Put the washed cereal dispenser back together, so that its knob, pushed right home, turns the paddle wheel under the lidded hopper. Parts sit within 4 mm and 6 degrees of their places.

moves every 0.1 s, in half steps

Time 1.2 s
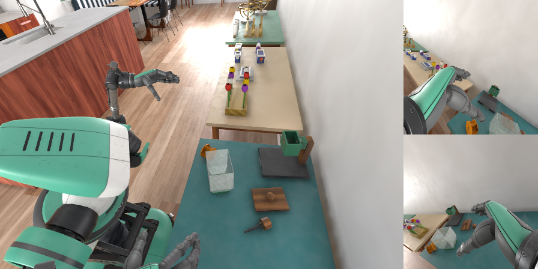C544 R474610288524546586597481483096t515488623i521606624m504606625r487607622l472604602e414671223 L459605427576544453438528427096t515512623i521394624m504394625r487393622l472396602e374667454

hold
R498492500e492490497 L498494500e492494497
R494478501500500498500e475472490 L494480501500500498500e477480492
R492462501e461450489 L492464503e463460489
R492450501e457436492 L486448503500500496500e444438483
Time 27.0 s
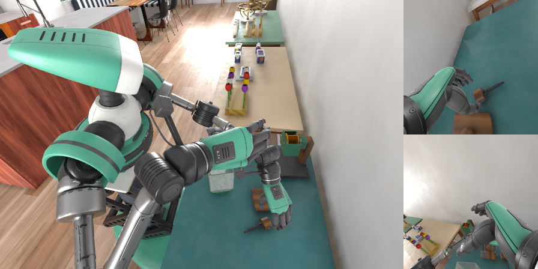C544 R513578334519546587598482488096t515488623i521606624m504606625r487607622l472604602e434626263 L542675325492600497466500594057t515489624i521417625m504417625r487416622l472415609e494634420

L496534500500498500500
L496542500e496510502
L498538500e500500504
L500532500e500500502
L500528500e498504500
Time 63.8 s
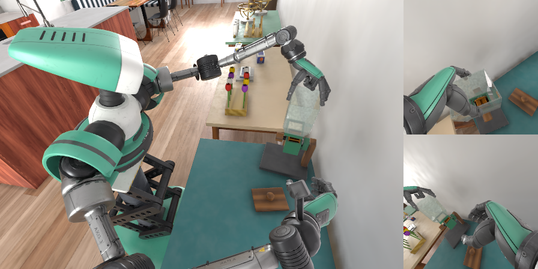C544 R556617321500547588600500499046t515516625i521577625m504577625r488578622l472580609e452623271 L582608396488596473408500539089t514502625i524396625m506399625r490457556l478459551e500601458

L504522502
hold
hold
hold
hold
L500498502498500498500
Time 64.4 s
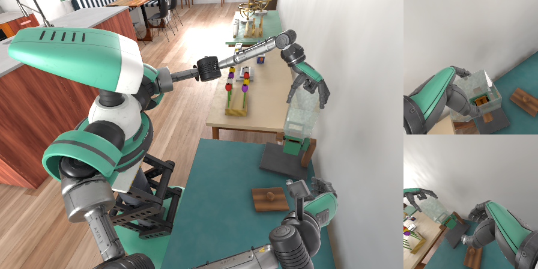C544 R556617321500547588600500499046t515516625i521577625m504577625r488578622l472580609e452623271 L582611396489596473408500539089t514502625i524396625m506399625r490457556l478459551e500602458

L502500502496500496500
L502504502496500496500
L500506502
L498508502
L498508500
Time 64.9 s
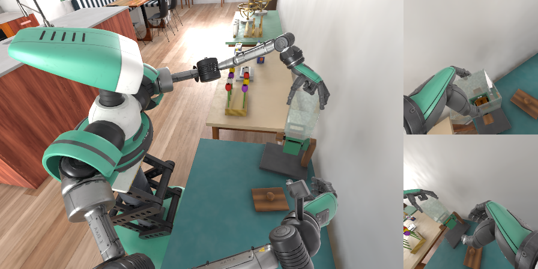C544 R556617321500547588600500499046t515516625i521577625m504577625r488578622l472580609e452623271 L583613397490595471408503539089t514502625i524396625m506399625r490457556l478459551e500604460

L498510500t502480501i499508502m500513500
L500510500
L500510500
L498508500
L498508500
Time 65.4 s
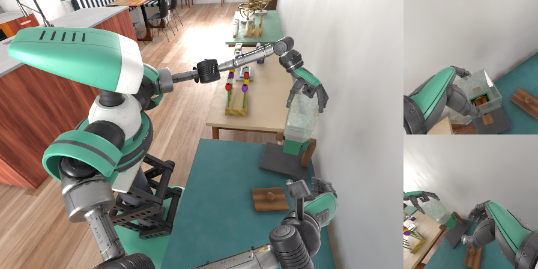C544 R556617321500547588600500499046t515516625i521577625m504577625r488578622l472580609e452623271 L583616397490595471408503539089t515502625i523397625m505400625r490457556l478459551e500606461

L498508500
L498510500
L498510500e497502508
L500506500
Lt500481501i500507502m501513500
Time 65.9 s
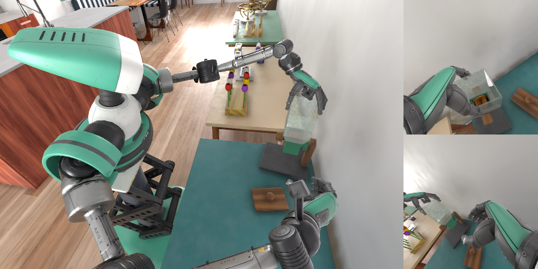C544 R556617321500547588600500499046t515516625i521577625m504577625r488578622l472580609e452623271 L583618396491595471408503539089t516502625i523396625m505399625r490457556l478459551e499607462

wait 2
Lt499490501i500504501m500507500
Lt500501500i499500500m499500500
Li499499500m500499500
L498500500t500501500i500499500m500498500
L498484502t500501500i500499499m500498500
L500466500t500502500i500499499m500497500
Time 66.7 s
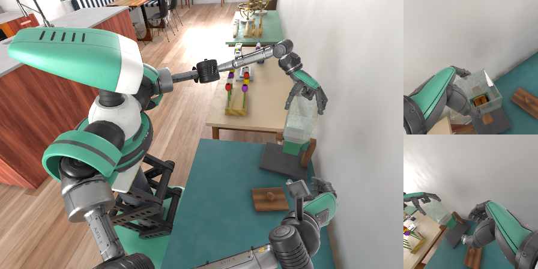C544 R556617321500547588600500499046t515516625i521577625m504577625r488578622l472580609e452623271 L582617397490595471408503539094t516505624i524394624m506397625r490457556l478459551e499607462

L500448500t500507499i500499500m500497500r500502504l500500502
L498442498i500498499l500501503
L498450500r500502507l501502506
L498464500m501499500
L500480500r500500504l500500503
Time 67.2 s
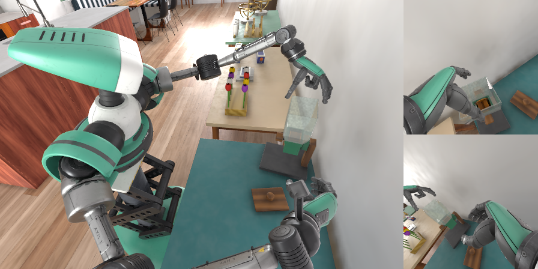C544 R556617321500547588600500499046t515516625i521577625m504577625r488578622l472580609e452623271 L582606397490595471408503539096t515512623i524394624m506394625r490460563l479461557e500600458

Lr500500502l500500502
Lr500500502
hold
Ll501500501
L496490498t500495501i500511502m500506500r500500501
L493472491500502498500t500489501i500516502m500511500
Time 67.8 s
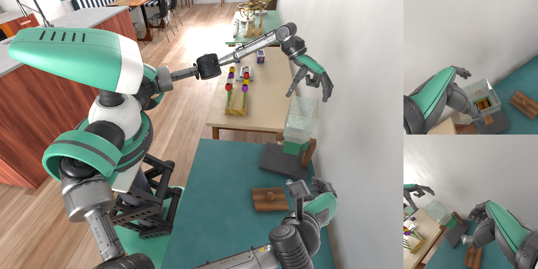C544 R556617321500547588600500499046t515516625i521577625m504577625r488578622l472580609e452623271 L582604396490595471408503539096t516510624i523397625m507395625r490460566l479461559e500599458

L482464473500510496500t499489501i500515501m500512500
L470474454503520492500t499488500i500511500m500512500
L458494437507534483500t500488500i500510500m500512500
L454514428508546477500t500489500i500510500m500512500e502518498
L451532426510554475500t500490500i500504500m500510500
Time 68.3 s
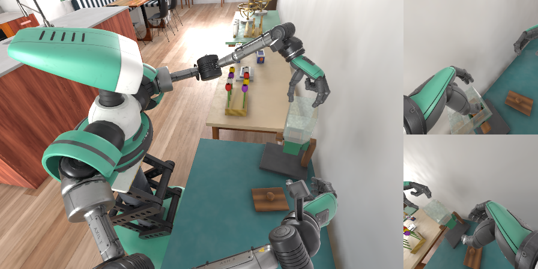C544 R556617321500547588600500499046t515516625i521577625m504577625r488578622l472580609e452623271 L574601383496597477422511562056t515490625i523420626m506417625r490460566l479461559e501600455

L451542426510556475500t500497500i500503500m500505500
L452552430510556473500t500497500m500503500
L454556432510556473500t500499500i500502500
L456560436510558473500t500492499i500505499m500505499r500500498l500500499
L459564439510558475500t500499500i500501500m500501500r499500500l500500501
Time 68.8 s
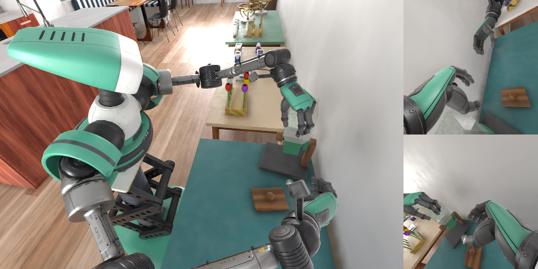C544 R556617321500547588600500499046t515516625i521577625m504577625r488578622l472580609e452623271 L562615366510598485466517592043t515482624i523424625m506424625r490460565l479461559e502609452

L461568445510556475500i500499500m500499500l500500501
L461572447510556473500t500502500r500500501
L466578453510556473500e498532482
L468582459510558473500
L475586466510556473500
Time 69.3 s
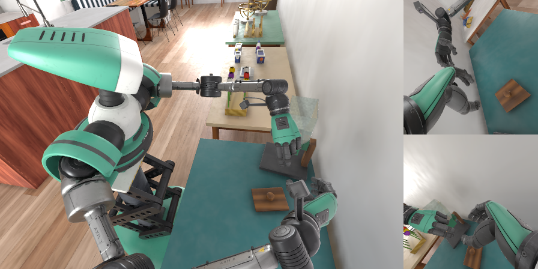C544 R556617321500547588600500499046t515516625i521577625m504577625r488578622l472580609e452623271 L554634354525596485518511598047t515484624i523422625m506422625r490460566l479461560e501617447

L477590472510556473500
L486598483508548477500
L493608493507536483500
L498612500505520492500
L500606500502508496500e488538501
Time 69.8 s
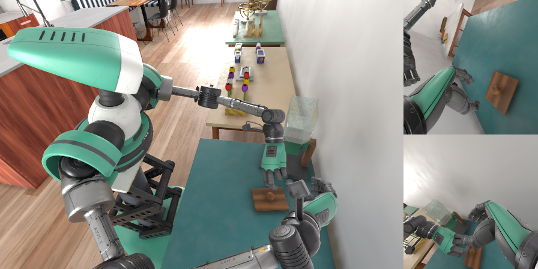C544 R556617321500547588600500499046t515516625i521577625m504577625r488578622l472580609e452623271 L552660350533592481548501588047t515484624i523422625m506422625r490460566l479461560e499628443

L500588500
L500564502500500500500
L498538502
L498516500
hold
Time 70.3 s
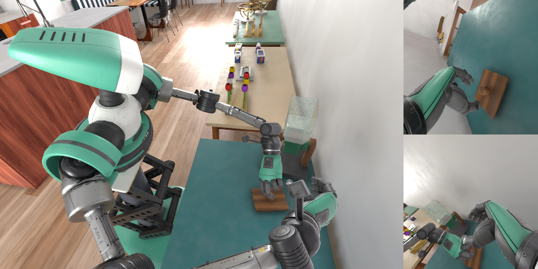C544 R556617321500547588600500499046t515516625i521577625m504577625r488578622l472580609e452623271 L552673350533592481549501587047t515484624i523422625m506422625r490460566l479461560e497633443

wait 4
L502498500
hold
hold
hold
L496518496
L494536495
